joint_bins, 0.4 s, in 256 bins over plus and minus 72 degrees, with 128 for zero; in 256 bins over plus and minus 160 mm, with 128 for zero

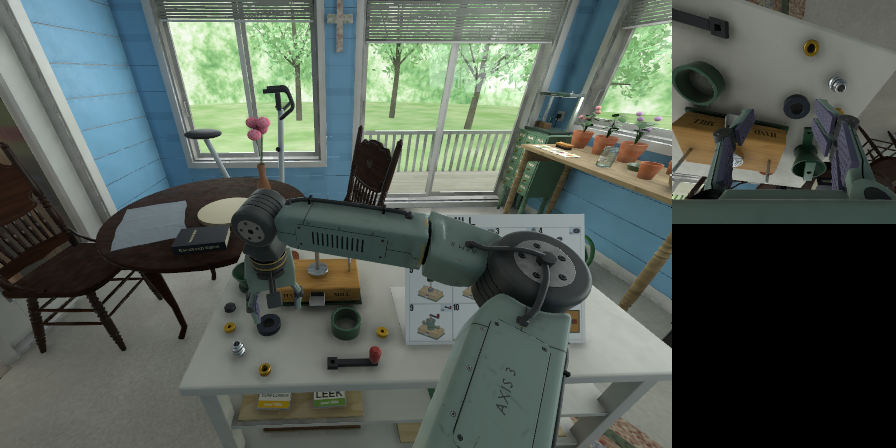R joints 39 108 -77 119 102 -87 60, 632 183 116, 17 7 -98, -39 92 -1, 74. Torso joints 596. Base. Camera 245 11 551, 86 10 -50, 12 -99 0

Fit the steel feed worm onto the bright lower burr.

103 126 119 117 134 124 144 158 128 128 128 128
